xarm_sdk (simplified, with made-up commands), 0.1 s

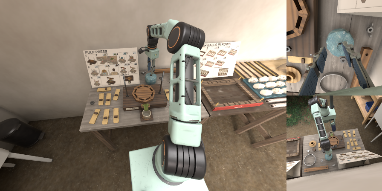R 658 -68 150, -1 -1 -100, 96 28 -1, 44. Base. Camera -5 121 668, 62 -12 -78, -19 -98 0
arm.set_servo_cartesian([658.0, -68.0, 150.0, -179.5, 0.3, 106.2])
arm.set_gripper_position(272)
base.move(0.0, 0.0, 0.0)

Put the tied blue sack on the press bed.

arm.set_servo_cartesian([675.8, -76.9, 139.3, -180.2, 0.1, 102.0])
